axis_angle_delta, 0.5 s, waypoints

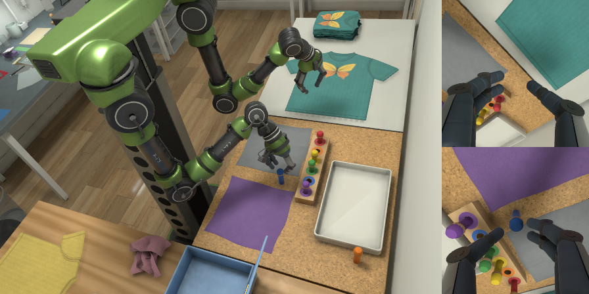R 379 1 100, 0 0 -100, -94 34 0, 34, tips 0 -26 145, 12 25 147, -12 25 147. L 411 341 182, 0 0 -100, 74 67 0, 34, tips 0 26 145, 12 -25 147, -12 -25 147. Camera 664 -714 1096, -39 56 -73, 91 37 -20

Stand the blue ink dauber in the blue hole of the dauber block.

right position: 0.0 -0.1 -4.4; rotation: 0.13 -0.22 -0.97 0.7; gripper: 1.8; thumb: 0.0 0.8 0.1; index: 0.0 -1.0 0.0; middle: 0.0 -1.0 0.0
left position: 0.0 0.0 0.0; gripper: 3.5; thumb: 0.0 0.1 0.0; index: 0.0 -0.1 0.0; middle: 0.0 -0.1 0.0
